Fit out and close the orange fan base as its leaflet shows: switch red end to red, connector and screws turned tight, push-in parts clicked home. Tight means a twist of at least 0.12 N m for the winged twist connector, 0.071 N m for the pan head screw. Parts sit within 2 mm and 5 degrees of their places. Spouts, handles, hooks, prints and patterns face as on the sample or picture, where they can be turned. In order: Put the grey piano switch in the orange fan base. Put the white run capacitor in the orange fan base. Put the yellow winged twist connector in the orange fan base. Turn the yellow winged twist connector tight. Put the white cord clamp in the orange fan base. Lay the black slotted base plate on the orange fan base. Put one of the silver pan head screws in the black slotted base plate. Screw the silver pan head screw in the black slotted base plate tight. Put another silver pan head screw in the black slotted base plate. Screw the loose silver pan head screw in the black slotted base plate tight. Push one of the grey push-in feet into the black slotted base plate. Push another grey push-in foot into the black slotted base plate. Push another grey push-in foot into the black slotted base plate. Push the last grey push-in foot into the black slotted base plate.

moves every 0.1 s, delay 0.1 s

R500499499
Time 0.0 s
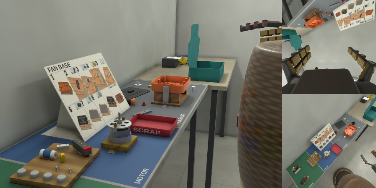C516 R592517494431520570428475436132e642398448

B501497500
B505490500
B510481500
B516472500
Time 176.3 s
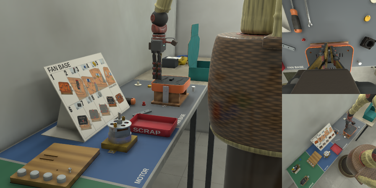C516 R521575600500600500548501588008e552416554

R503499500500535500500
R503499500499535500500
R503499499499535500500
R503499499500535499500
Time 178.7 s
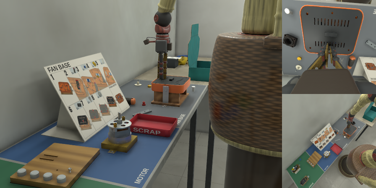C516 R526576598501600500472500404004e554415553

R496499498
hold
R496499498500499501510
hold
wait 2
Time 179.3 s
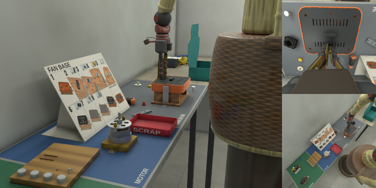C516 R526576598501600499472500404006e554415553

hold
hold
R497499501
R499497501
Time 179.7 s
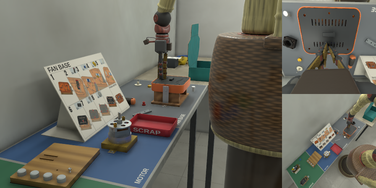C516 R525575598501600499472499404015e554416553

R502496502
R502496501
hold
hold
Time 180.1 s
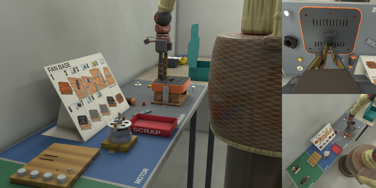C516 R526575598500600499472499404016e555415553

hold
hold
R501498499
hold
hold
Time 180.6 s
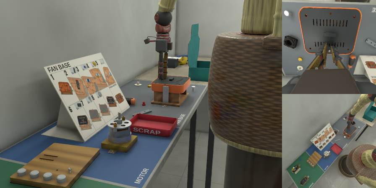C516 R526575598500600499472499404016e555415553

R501498498
hold
R501498499500500500497
hold
R500498499
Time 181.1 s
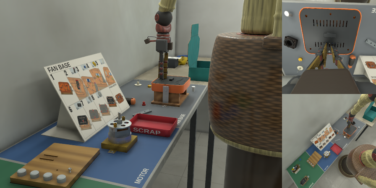C516 R526575598500600499472499404016e555414553

R500496498500503500500
R500494498500506500500
R500495498500508500500
R500498498500508500500
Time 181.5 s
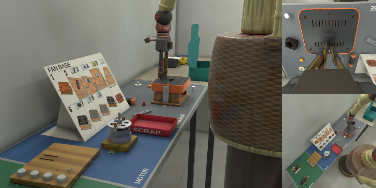C516 R526574598500600499466499406013e555414553

R498503498500508500500
R495506499500507500500
R496504499500505500500
hold
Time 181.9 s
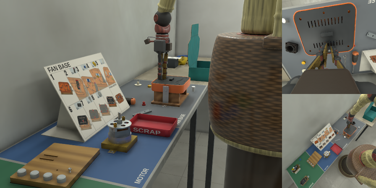C516 R525575598500600499456499410013e554415554

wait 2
R500498498
R500497498
R499497498
R498498499
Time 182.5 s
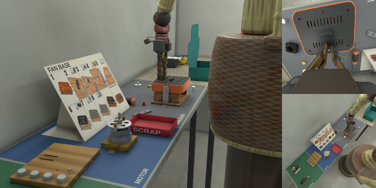C516 R524575598500600499456499410013e554415553

hold
hold
R500499499
R500500499
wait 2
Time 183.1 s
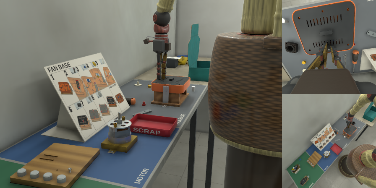C516 R524575598500600499456499410013e553415553

R500502499500500500487
R500503499
hold
hold
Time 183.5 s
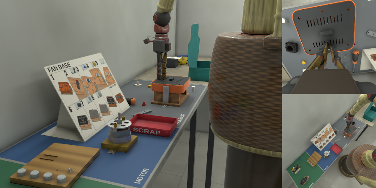C516 R524575598500600500456500410012e553416554

hold
hold
Re493500507
hold
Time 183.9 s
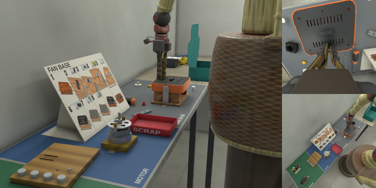C516 R524575598500600500456500410008e553415554

hold
hold
R500502497500510500500
R499502497500521500500
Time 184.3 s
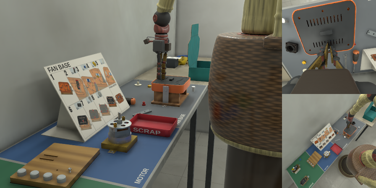C516 R524575598500600500455500411007e553415554

R499502497499527500500
R499502497499526500500
R500502497499517500500
hold
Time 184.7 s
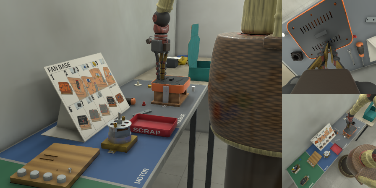C516 R523575598500600500427500432008e553415554

hold
R501502497500501500510
R501502497500501500506
R501502497500500500500
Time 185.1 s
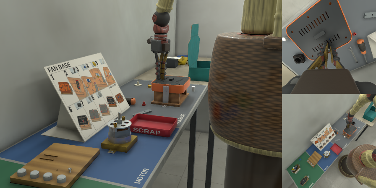C516 R523575598500600500425500434008e553415554

hold
hold
hold
hold
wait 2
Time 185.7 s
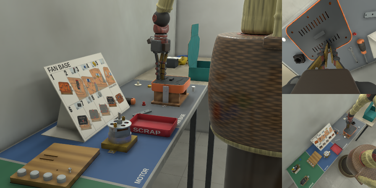C516 R523576598500600500425500434011e553415554

hold
R501501497500499500500
R501499497500493500500
R502496498500486500500
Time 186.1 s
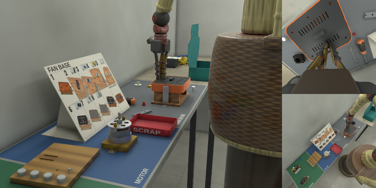C516 R523575598500600500428500431013e552415554

R502496499500483500500
R501496499500483500500
R502499499500483500500
R504501499500483500500
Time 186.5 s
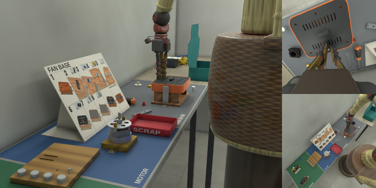C516 R524575598500600499447500415014e553414554

R504502499500489500500
hold
Re497501504
hold
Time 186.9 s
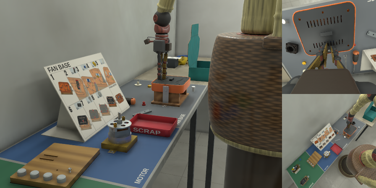C516 R525575598500600499456500410014e553415554

hold
R500498499
R500497499
R499497499
R498497499
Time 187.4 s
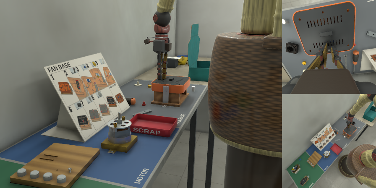C516 R525575598500600499455499410014e553414554

hold
hold
R500500499
R500501499
hold
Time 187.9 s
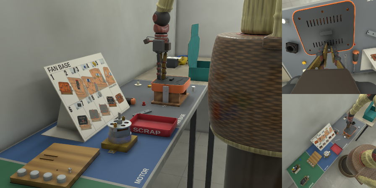C516 R524575598500600499455500411014e553415554

hold
R500498499500492500500
R501495500500482500500
R501495500500467500500
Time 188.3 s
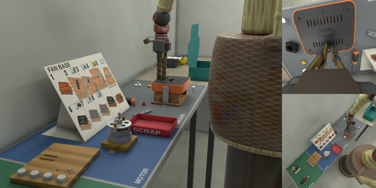C516 R524575598500600499463500407014e553414554

R501496500500455500500
R501498500500449500500
R500498501500448500500
R500498501500447500500
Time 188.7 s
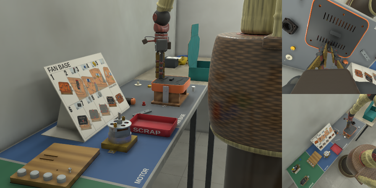C516 R524574599500600499526499403014e553414554

R499498500500447500500
R499498500500448500500
R499498500500448500500
R499498499500447501500
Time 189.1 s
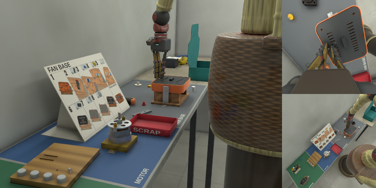C516 R524574600501600499586499448014e553415555

R498498499500447501500
R498498499501448500500
R498498498501448500500
R499498498500447500500
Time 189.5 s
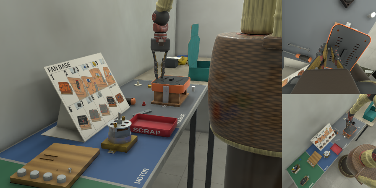C516 R523574600500600499597500522014e553415554

R499498498500447500500
R499499498501448500500
R499498497501448500500
R500498496500447500500
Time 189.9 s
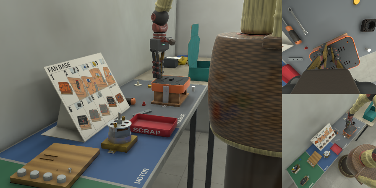C516 R522574600500600500555500584014e552415554

R500498496500447500500
R500499496500448500500
R501498497500450500500
R501498497500461500500
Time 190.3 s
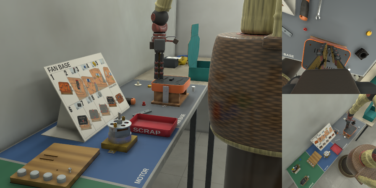C516 R522574599500600499481501598014e552415554

R501499498501474500500
R501499498501487500500
hold
hold
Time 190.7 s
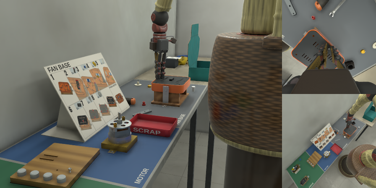C516 R522574598500600500450500587014e552414553

hold
R504499502
R507499505
R506500504
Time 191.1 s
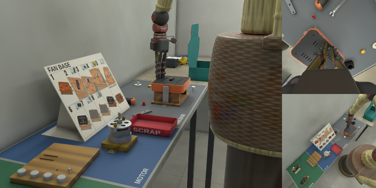C516 R523575600500600500450500587014e553415554

R503500500
R501501498
R500501498
R500501498
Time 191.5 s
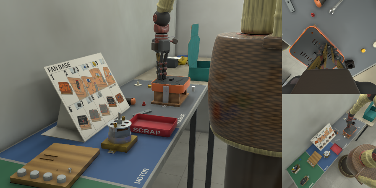C516 R524575600500600500451500587014e553415555

hold
hold
R500502498499500500487
R500503498
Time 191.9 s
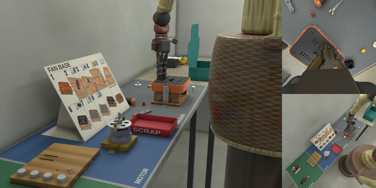C516 R524575600500600500451500587013e553415555

hold
R501503497
hold
hold
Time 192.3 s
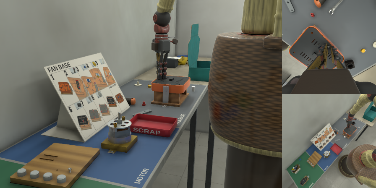C516 R524576600500600499451501587009e553416555

hold
R500502498500514500500
R501502497500529500500
R501502496500535500500
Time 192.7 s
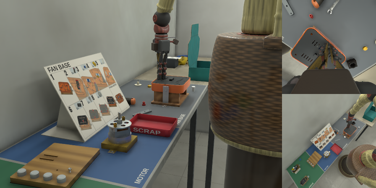C516 R524576600500600499468501595008e553416555

R500502496500534500500
R500502497500522500500
R501502498500509500500
hold
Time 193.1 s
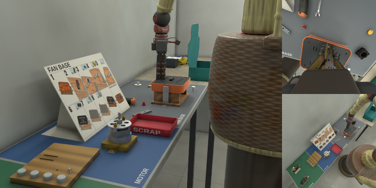C516 R524576599500600499499501600007e553416555

hold
R501502498500501500513
hold
hold
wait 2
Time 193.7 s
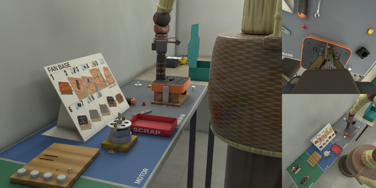C516 R524576599500600499500501600009e553416555

hold
hold
hold
R501502498
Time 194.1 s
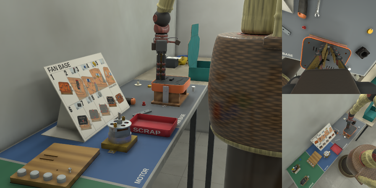C516 R524576599500600499500501600019e553415555

R501498498
R501491497
R500480497
R499470495501499500500
